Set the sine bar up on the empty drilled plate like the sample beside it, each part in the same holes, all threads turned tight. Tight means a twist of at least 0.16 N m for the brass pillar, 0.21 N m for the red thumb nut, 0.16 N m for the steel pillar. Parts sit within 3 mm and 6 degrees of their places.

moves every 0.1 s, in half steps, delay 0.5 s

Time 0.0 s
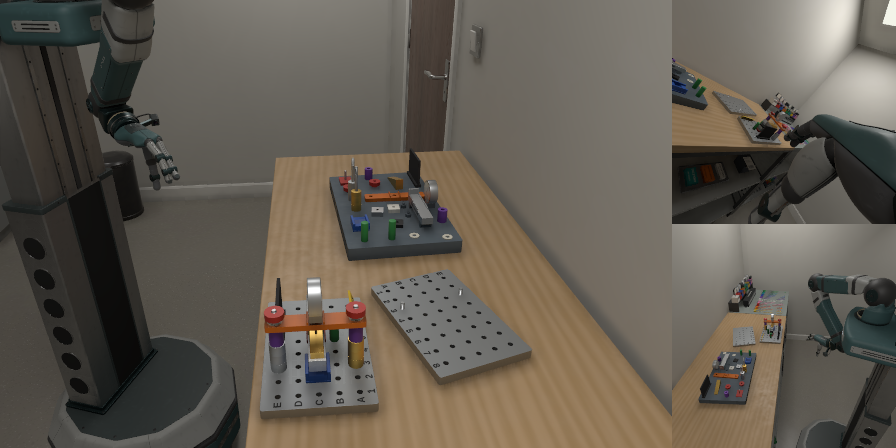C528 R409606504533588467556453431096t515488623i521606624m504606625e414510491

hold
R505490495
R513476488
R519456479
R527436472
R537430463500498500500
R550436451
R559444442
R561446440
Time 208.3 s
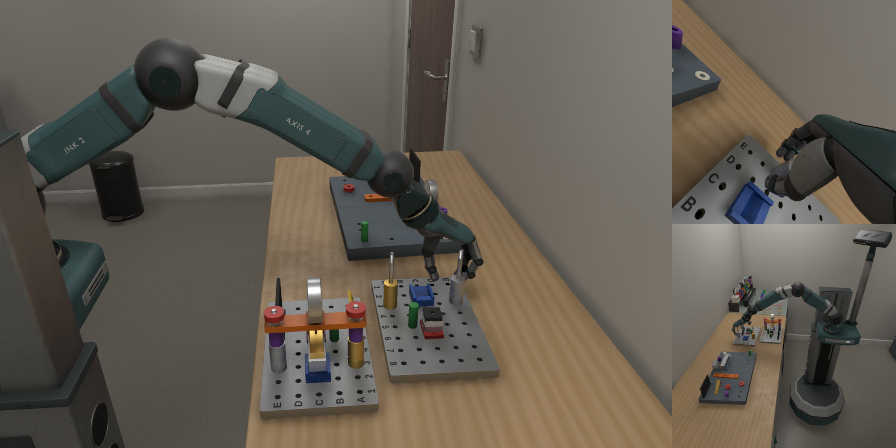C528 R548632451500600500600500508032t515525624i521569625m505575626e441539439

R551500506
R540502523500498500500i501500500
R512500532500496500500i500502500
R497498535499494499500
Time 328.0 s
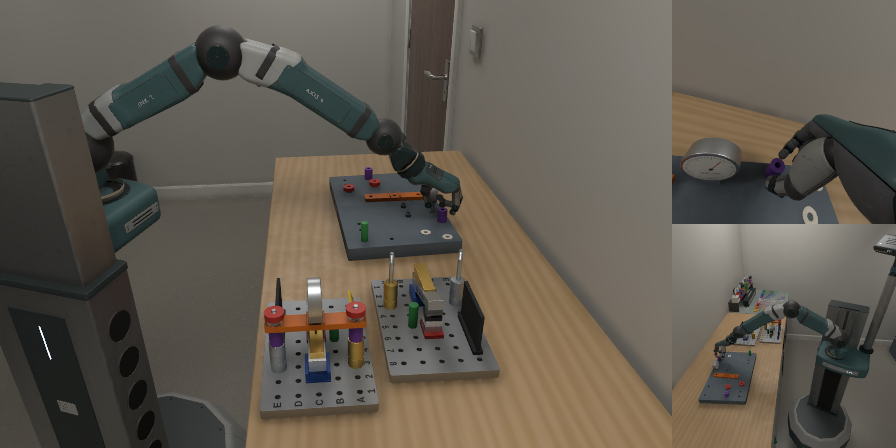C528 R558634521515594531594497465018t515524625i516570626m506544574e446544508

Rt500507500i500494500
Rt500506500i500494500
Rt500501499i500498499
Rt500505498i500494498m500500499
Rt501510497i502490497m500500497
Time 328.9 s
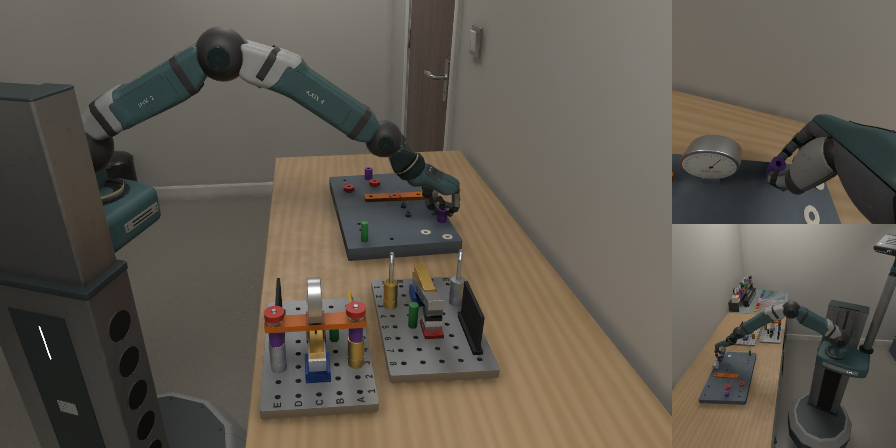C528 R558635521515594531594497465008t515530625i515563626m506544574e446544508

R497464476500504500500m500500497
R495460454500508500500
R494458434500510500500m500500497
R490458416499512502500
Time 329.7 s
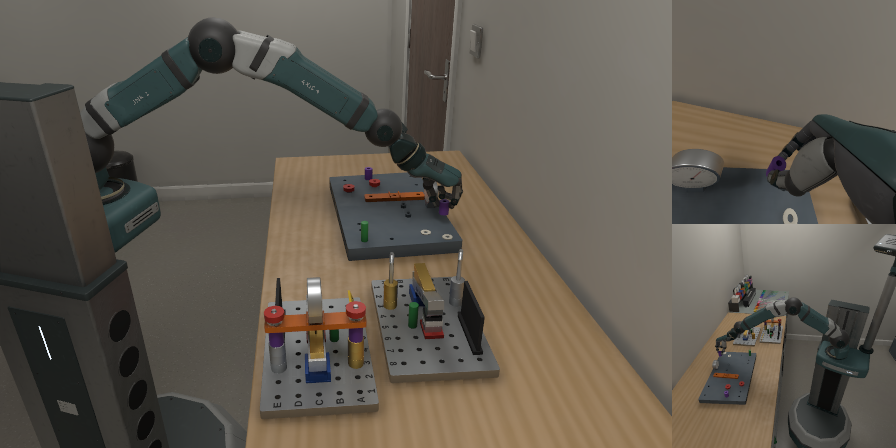C528 R558627514516594530592497461006t515532624i516562625m507544567e443540505

R489462397499516502500
R489464397499516502500
R490464400500514500500
R490464400500514500500
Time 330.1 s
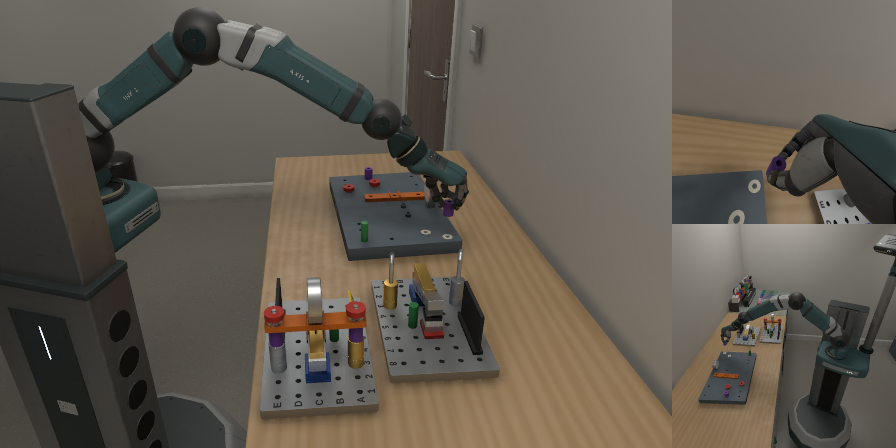C528 R556618494519594528588497452006t515532624i516562625m507544564e439535499

R488468399500516500500
R488476403500514500500
R490486413500512500500
R493504435500508500500
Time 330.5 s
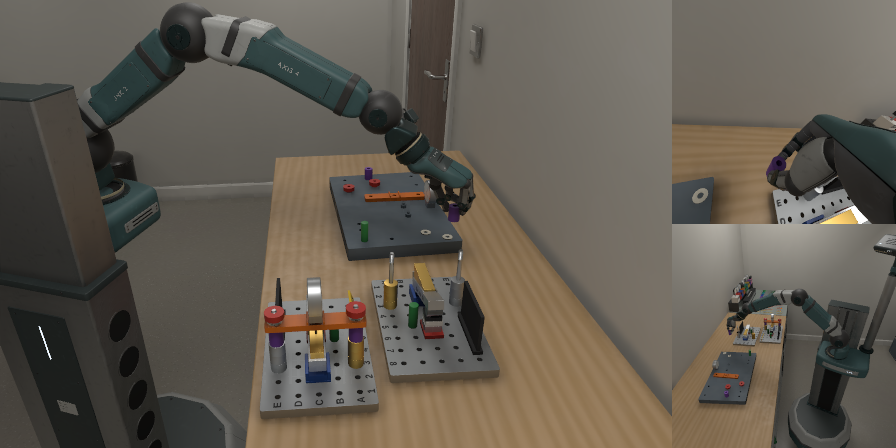C528 R554610473521594526582498442007t515532624i516562625m507545563e436532491

R496522464500504500500
R499528486
R498520495
R499508497498500499500
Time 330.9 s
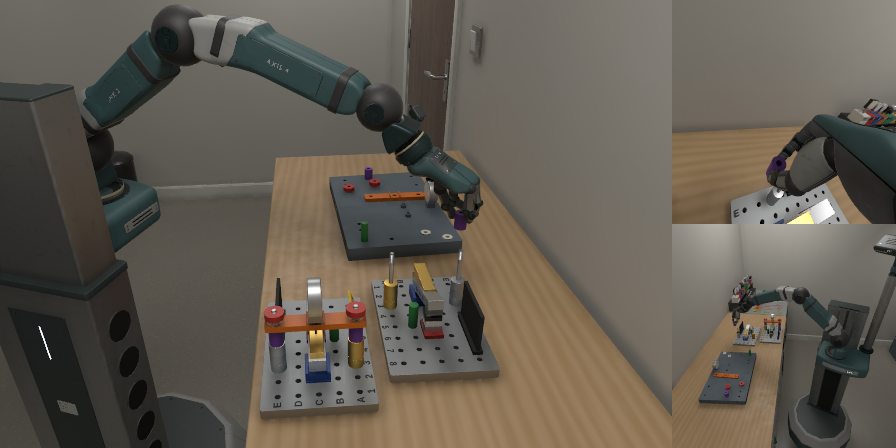C528 R552604453524594524575498434007t515532624i516562625m507545563e435532484

R498504499
R498502499500500500500
R500500500
hold
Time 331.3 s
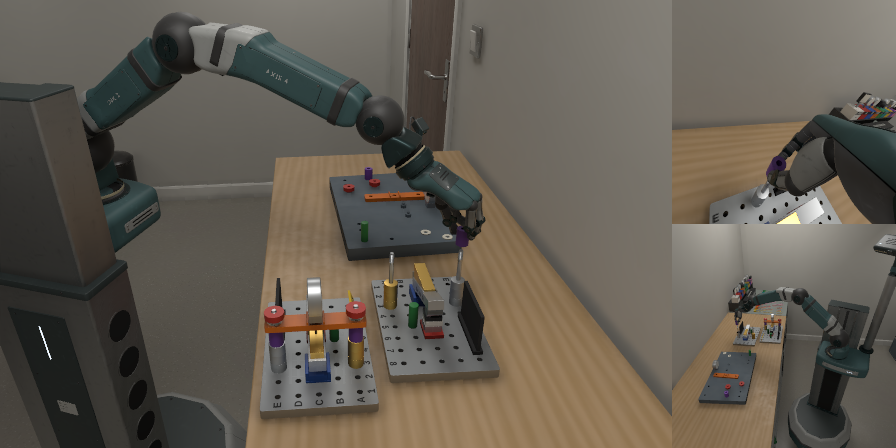C528 R551608446524594523573498432007t515532624i516562625m507545563e435535481

hold
R499502502
R498504499500502500500
R498506499
R498506499
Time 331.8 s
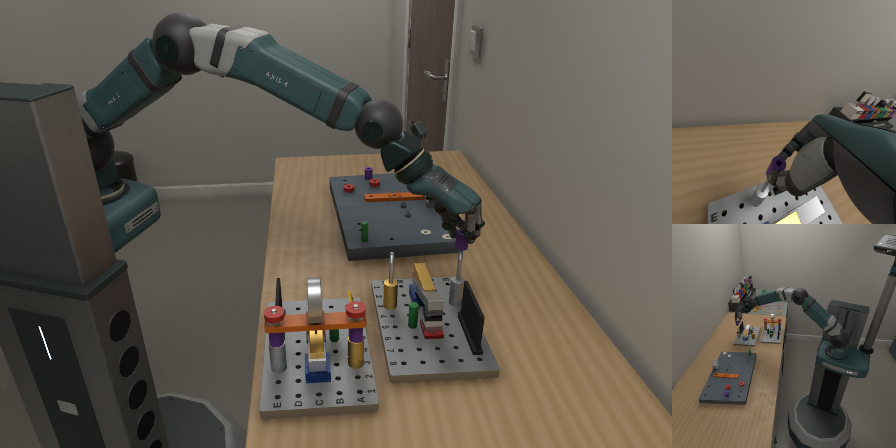C528 R551609446524594523573498432007t515532624i516562625m507545563e436535480

R500506500
R500504500500500500500
hold
R499502502
R500502500
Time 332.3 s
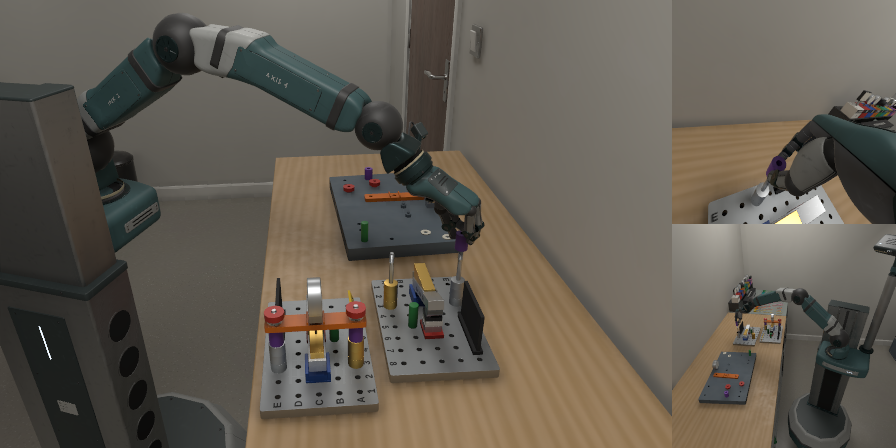C528 R551610446524594523573498431007t515532624i516562625m507545563e436535480

R500504500
R500506500
R500508500
R500510500
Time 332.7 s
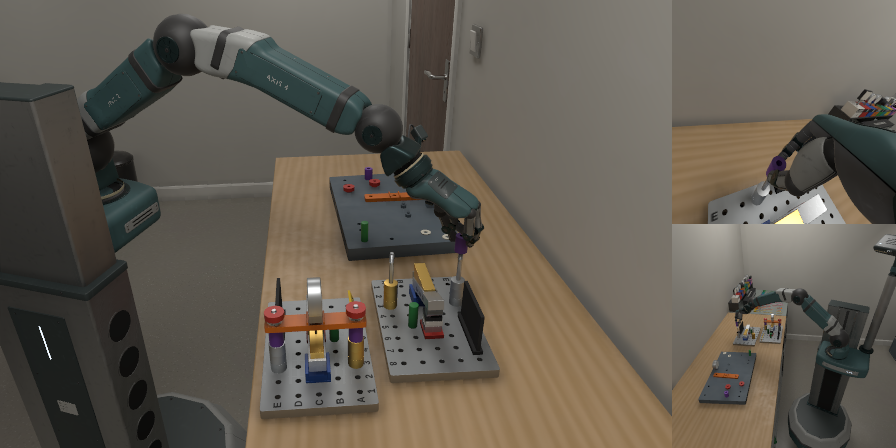C528 R551611446524594523573498431007t515532624i516562625m507545563e436536480

R500512500
R500512500
R500510500
R497510501
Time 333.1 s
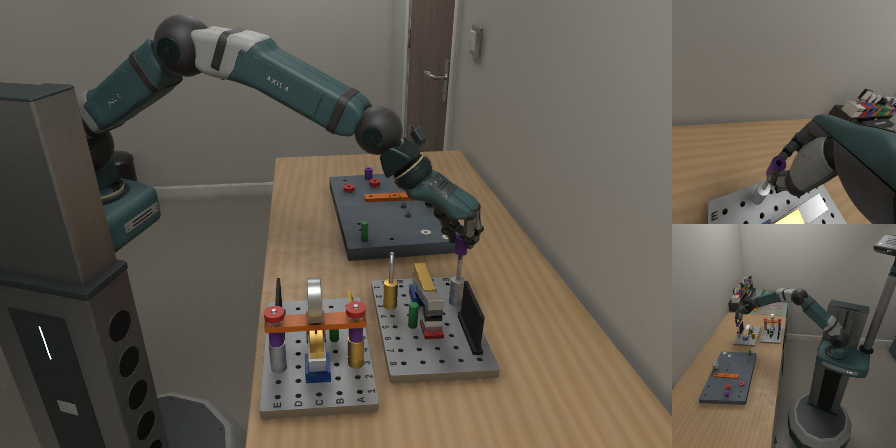C528 R551612446524594523573498431007t515532624i516562625m507545563e436536480

R497510501
R500510500
R500512500
R500512500
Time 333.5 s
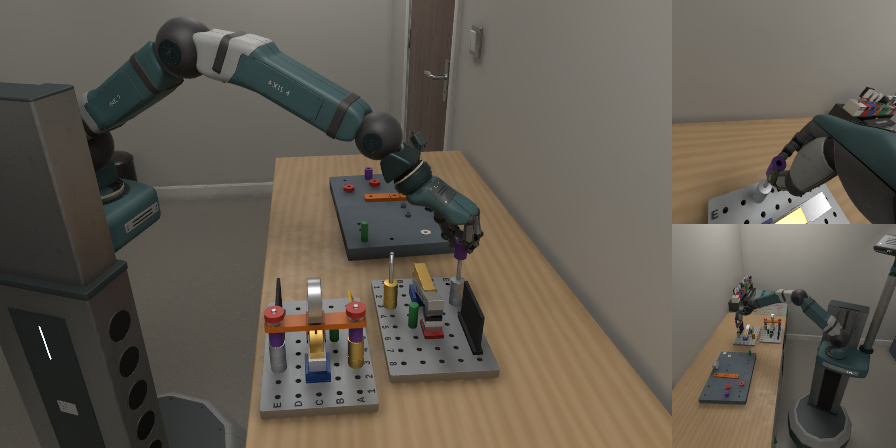C528 R551614446524594523573498431007t515532624i516562625m507545563e437537480

R500510500
R500510500
R499512502
R497512501
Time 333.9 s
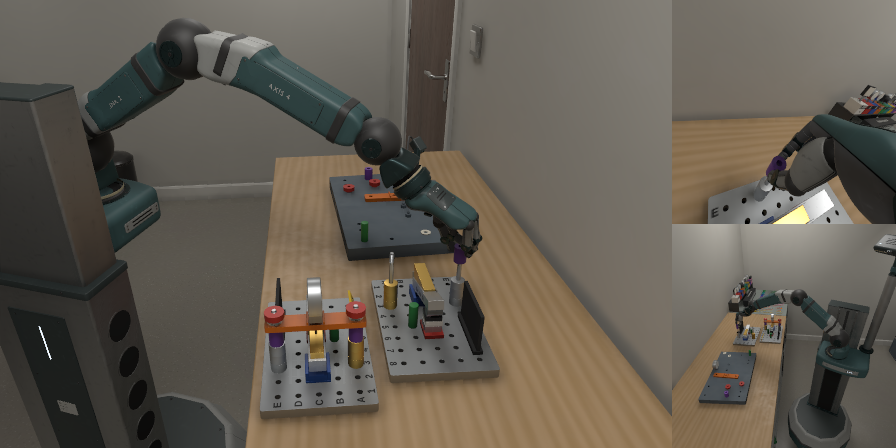C528 R551616446524594523573498431007t515532624i516562625m507545563e437537480

R498510499
R500510500
R500512500
R500510500
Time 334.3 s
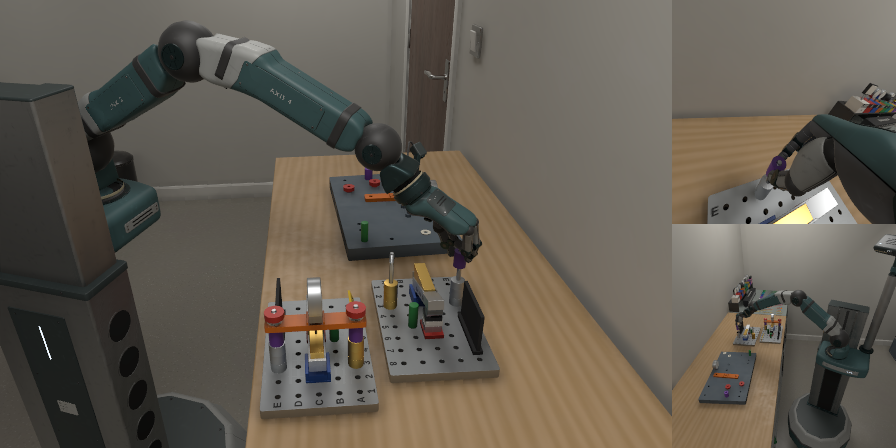C528 R551619446524594523573498431007t515532624i516562625m507545563e438538480

R500510500
R499510502
R499510502
R500510500
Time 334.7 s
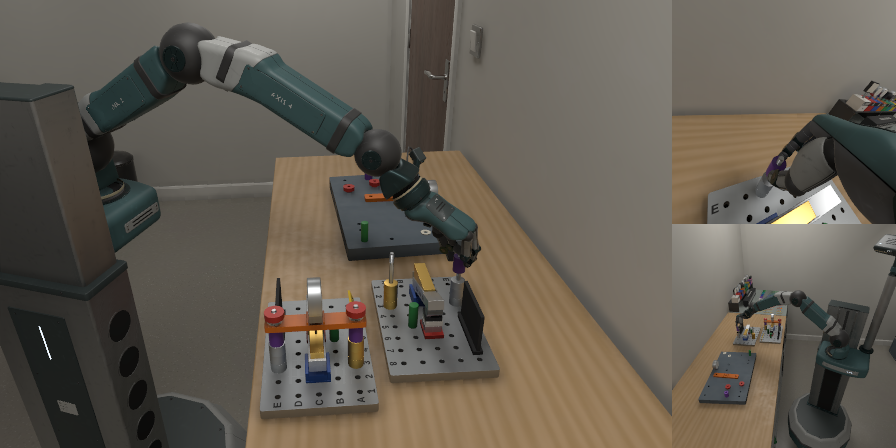C528 R551621446524594523573498431007t515532624i516563625m507545563e438539479

R498512499
R498510499
hold
hold
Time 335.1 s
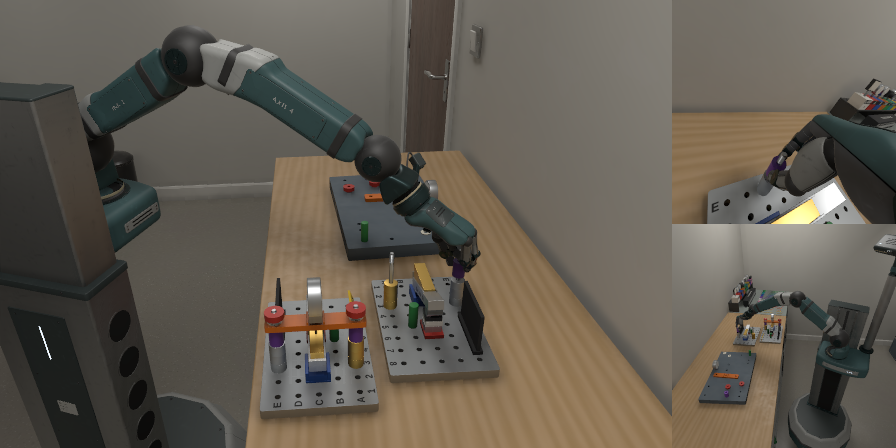C528 R551624446524594523573498431007t515532624i516563625m507545563e439540479

Rt500508498i501491498
Rt500503499i500497499
Rt500499500i500501500
Rt500497500i500503500
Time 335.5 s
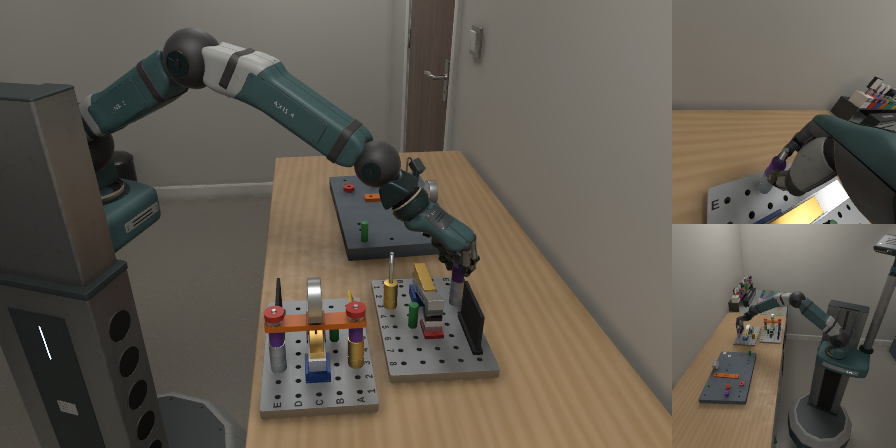C528 R551626446524594523573498431007t515532624i516562625m507545563e439541479

Rt500495500i500505500
Rt500493500i500506500m500498503
Ri500504500m500500506
Ri500501500m500500506
R502496501m500500506
R500488500m500499504
R499476502m500499504
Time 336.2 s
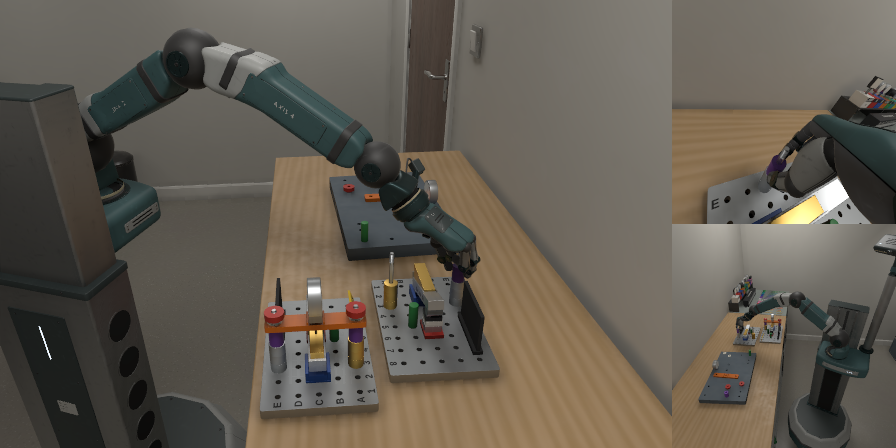C528 R551626446524594523573498431012t515529624i515566625m507545563e439541479

R498460504
R499448511
R494440533500496500500
R488440561500492500500
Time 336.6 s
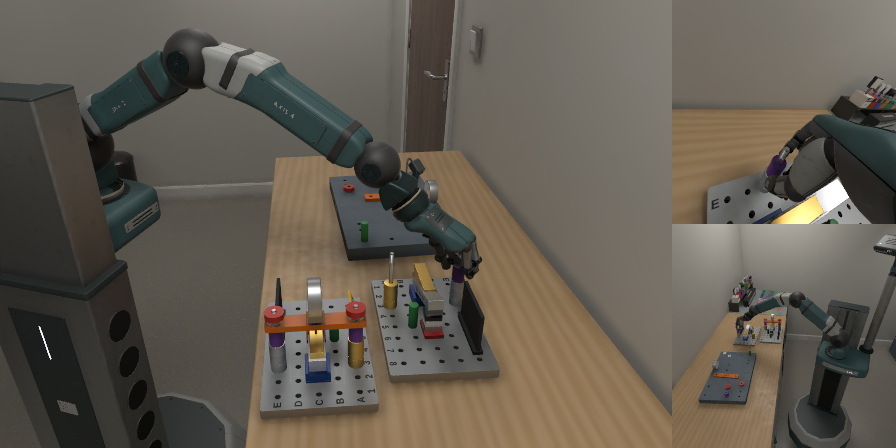C528 R551626446524594523573498431018t515524624i515570625m507544570e439541479

R482456585500488500500
R479478600500486500500
R478496606502484501500
R479504609502484501500
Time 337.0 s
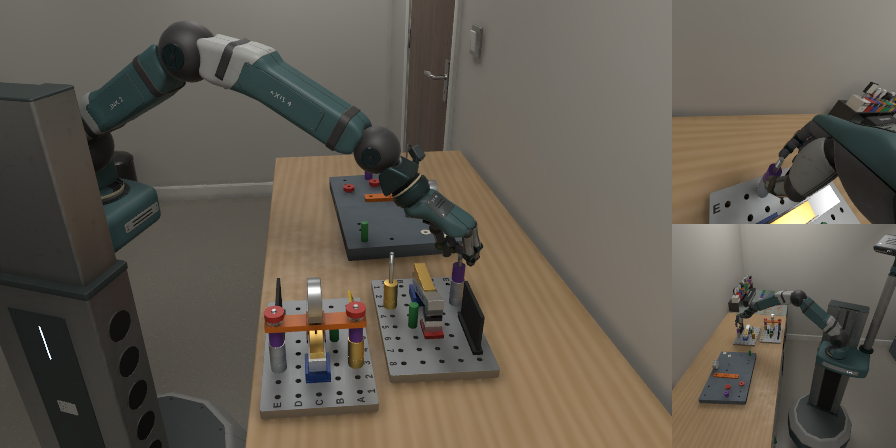C528 R551618447525594523573498431018t515524624i515570625m507543574e437538480

R479508609500484500500
R478510610500482500500
R476510609500482500500
R476510609502482501500
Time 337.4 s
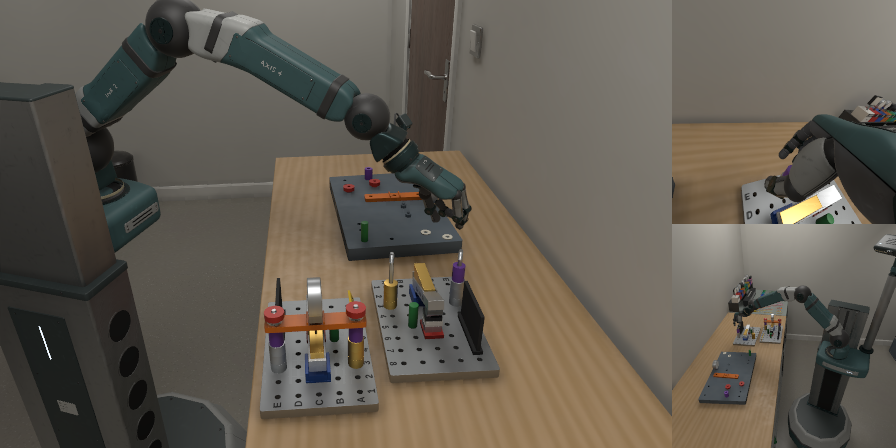C528 R547609463523594525578497437018t515524624i515570625m507543574e432528487

R478510610502482501500
R479510609500482500500
R479510609500482500500
R478510610500482500500
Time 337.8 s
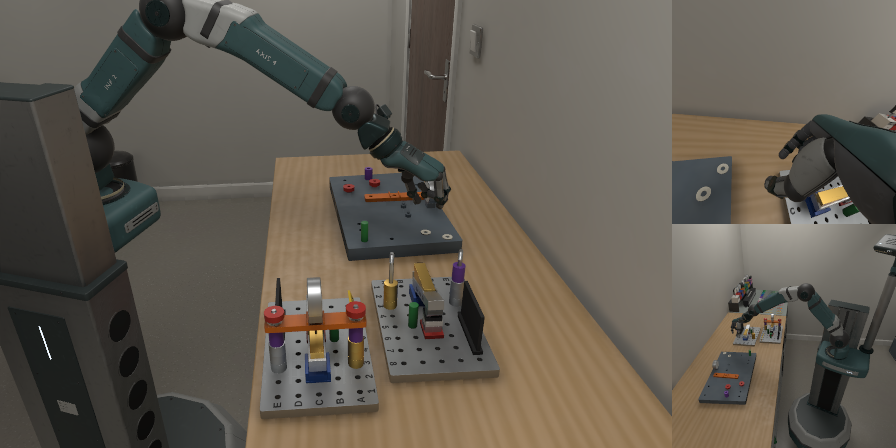C528 R542611485520594527585497447018t515524624i515570625m507543574e428523495

R477510612500482500500
R477510612500480500500
R476510609500482500500
R476510609502482501500
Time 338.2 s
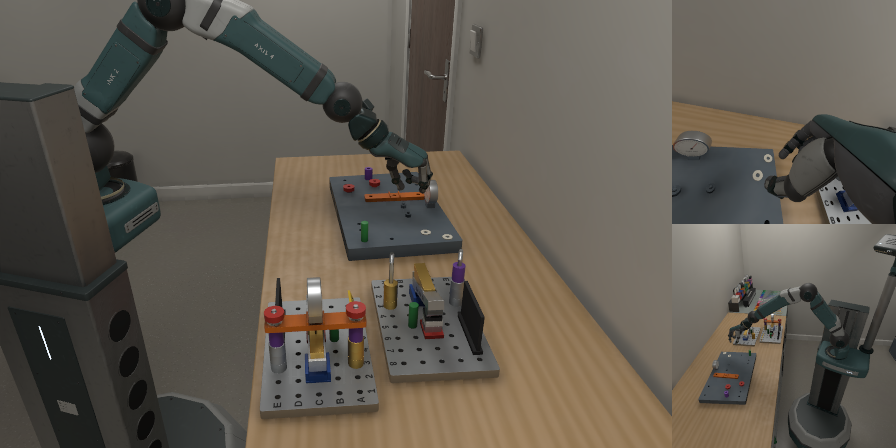C528 R537613508516594529591497458018t515524624i515570625m507543574e425520503

R478510610502482501500
R478510610500480500500
R476510609500480500500
R476510609501482498500
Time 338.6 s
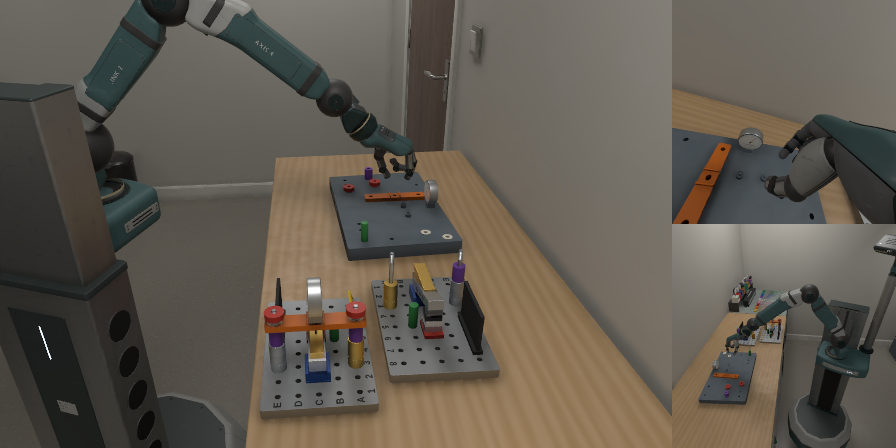C528 R532615530512594531596497472018t515524624i515570625m507543574e424519510

R476514609501482498500
R475516607500482500500
R477522594500484500500
R482528577500488500500
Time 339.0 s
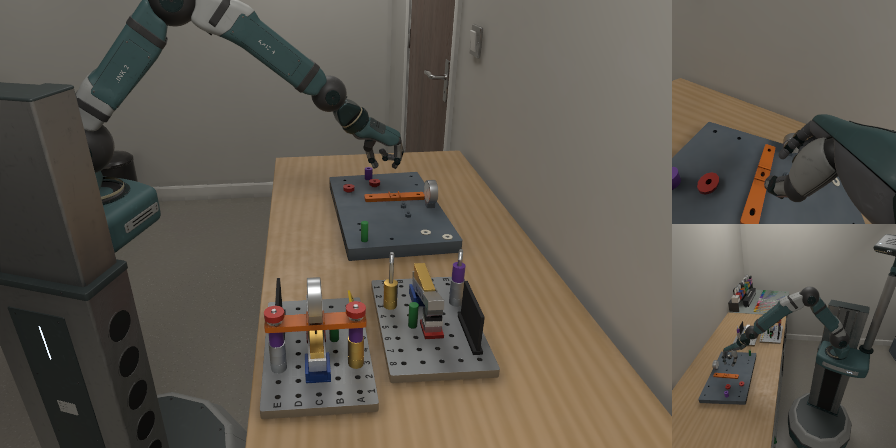C528 R527617553507594533599497485018t515524624i515570625m507543574e424520518

R488534548502492501500
R494536524
R498528508
R499514502501500498500
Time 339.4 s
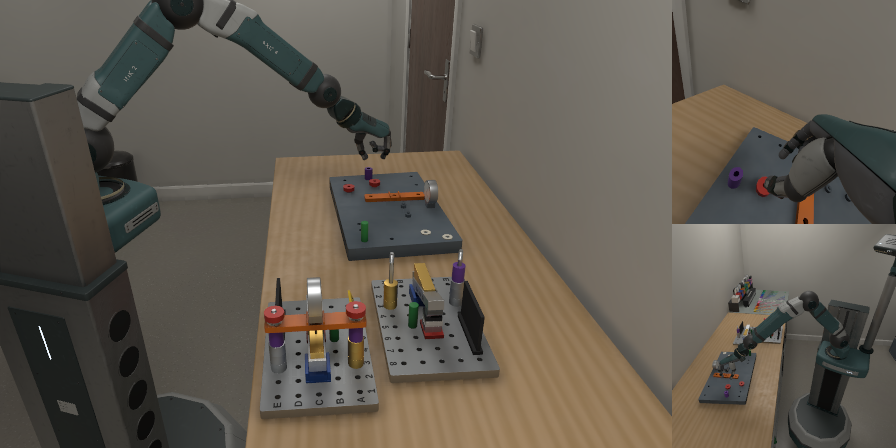C528 R522620575503594534600497499018t515524624i515570625m507543574e424523526

R498506499
hold
hold
hold
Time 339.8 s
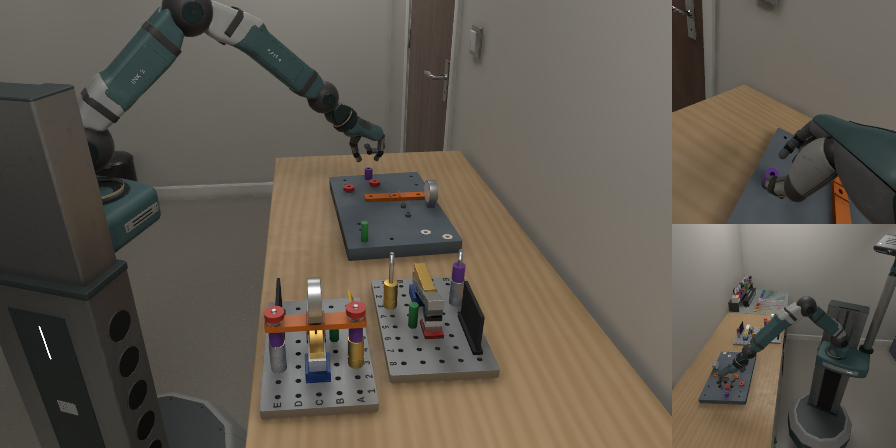C528 R520627586501594534600497505018t515524624i515570625m507543574e427527531

hold
hold
R501500498
hold
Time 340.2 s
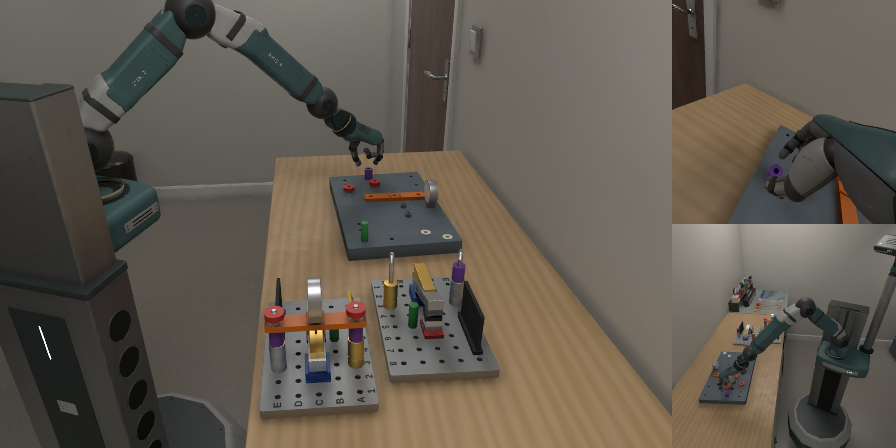C528 R519629586501594534600497505018t515524624i515570625m507543574e427528532

hold
hold
R503512499
R504524497
R504528497
R503522499
R501514498
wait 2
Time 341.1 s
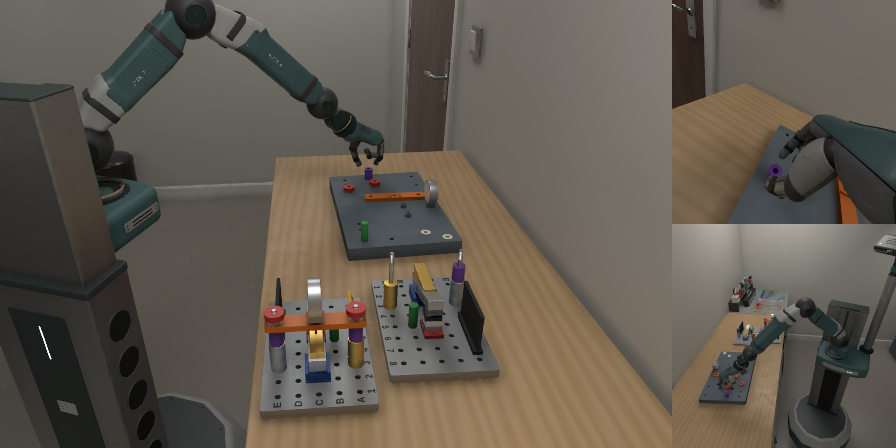C528 R520630586501594534600497505018t515524624i515570625m507543574e428529532

hold
Rt500504500i500496500
hold
Rt500504500i500495500
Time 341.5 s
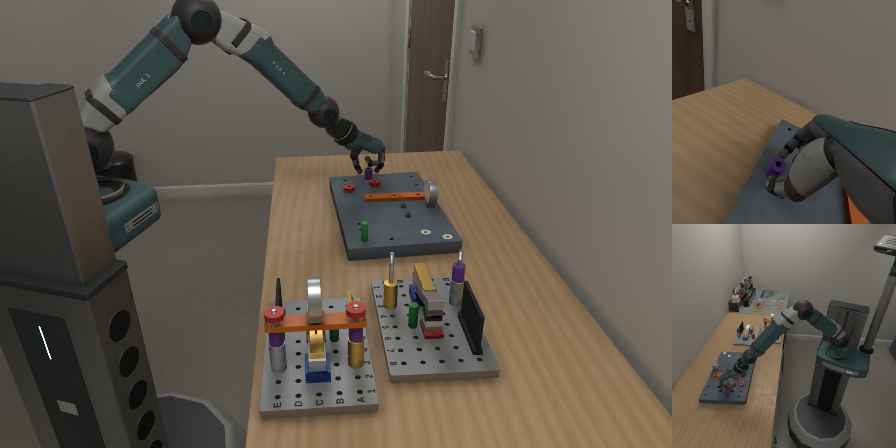C528 R520635585502594534600497505018t515524624i515570625m507543574e430531533

Rt500504500i500495500
Ri500495500
Rt500503500i500495500
Rt500501499i500497499
Rt500506499i501494498m500500498
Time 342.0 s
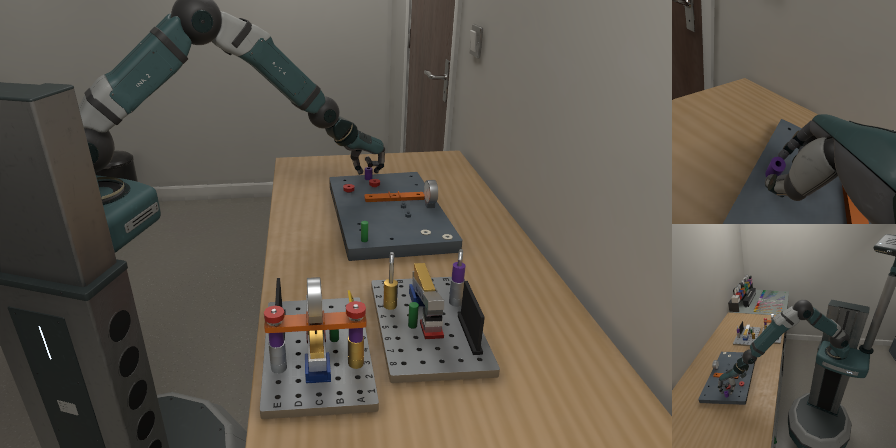C528 R520635585502594534600497505014t515526624i515567625m507543574e430531533

Rt500508498i501493497m500500497
Rm500500497
R500494500t501509498i501492498m500500497
R500484500m500500497
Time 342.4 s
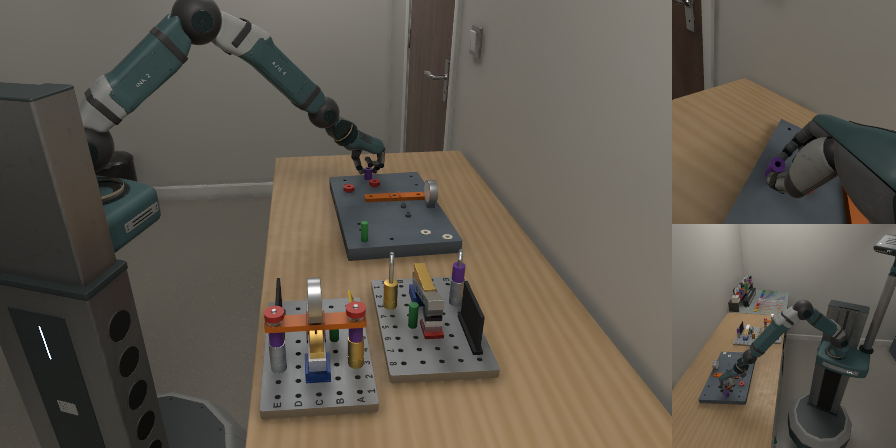C528 R520635585502594534600497505009t515529624i515563626m507543574e430531533

R496472495t501509498m500500497
R488462489500502500500m500500497
R475454478m500500497
R462446464499502502500m500500497
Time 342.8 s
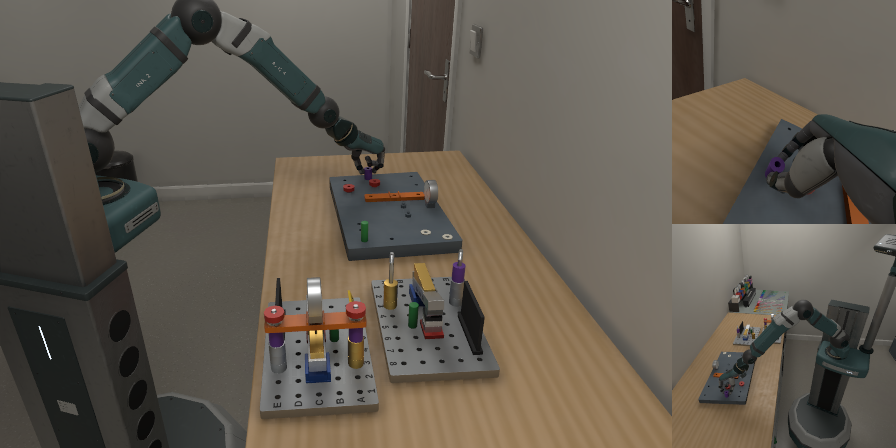C528 R520635585502594534600497505008t515529624i515561625m507543571e430531533

R450440453499504502500
R441440444499506502500t501510497i502490497m500501497
R439442440499506502500t501511497i502489497
R439444440499506502500
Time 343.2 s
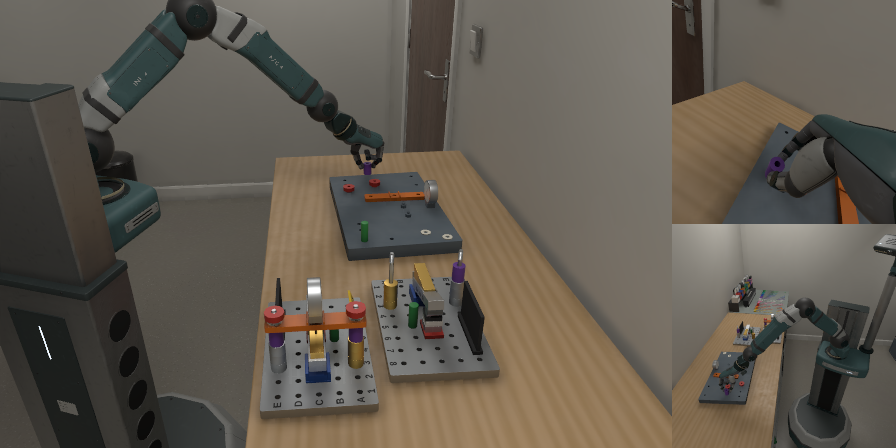C528 R519629584502594534600496504007t515530624i515561625m507544568e427528531

R444448448i501491497
R452456454499504502500t500504499i500496499
R462466464499504502500t499496503i499504503m499499511
R481482481t499497503i499504503
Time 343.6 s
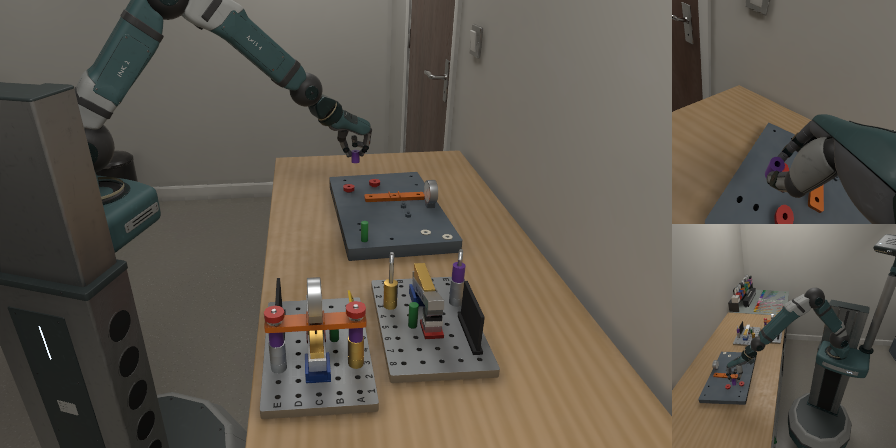C528 R510617575502594534600497502007t515530624i515561625m507544564e416516524

Rt499499502i499501502
Rt500504500i501496500
Rt500506500m500500501
Rt500505500
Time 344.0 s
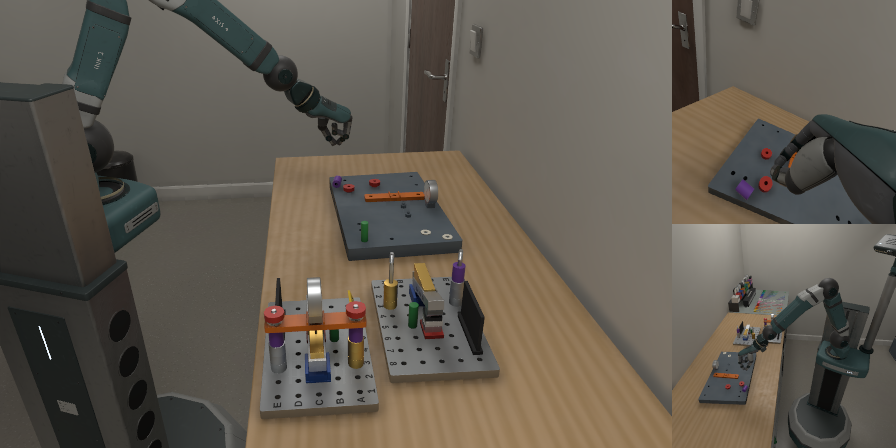C528 R498607564504594534600497498000t516539622i517552623m507545563e401507516

R499500497i500499500
R498500490498500499500t500497500i499504501
R496500478496500500500t500488500i499512500
R493498462493498501500t500484499i499516499
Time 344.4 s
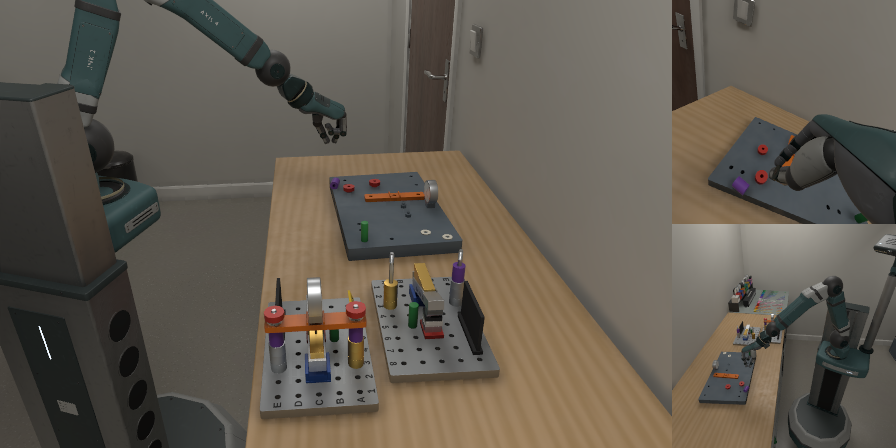C528 R495604561503594534600498497000t515538624i516554626m506544574e398506514

R490498450488498501500i499513499
R490500442488498501500
R488500437487498500500t500497500
R488500437487496500500
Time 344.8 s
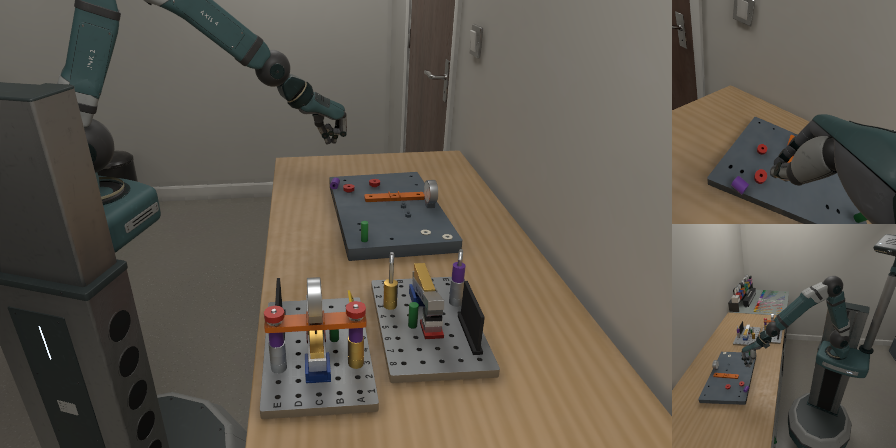C528 R495604561503594533600497497000t515540625i517554626m506543574e397506514

R490498438485496499500
R490500438485496499500
R490500438486496501500
R490500438486496501500
